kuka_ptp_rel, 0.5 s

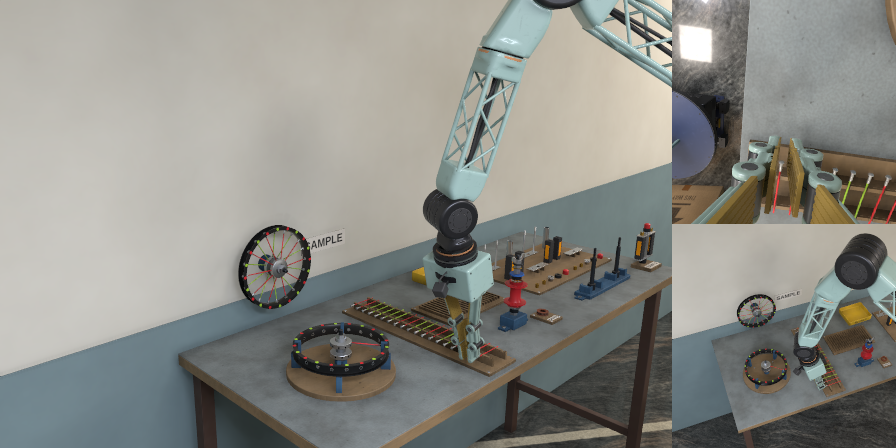R joints -1 53 112 -24 27 -26, 682 -48 57, -17 -19 -97, 76 -64 0, 10. Torso joints 260. Base. Camera 802 1320 733, 12 -95 -28, -99 -12 0

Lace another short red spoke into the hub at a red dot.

PTP_REL {A1 0.20, A2 0.99, A3 0.12, A4 -1.01, A5 -1.05, A6 0.93}
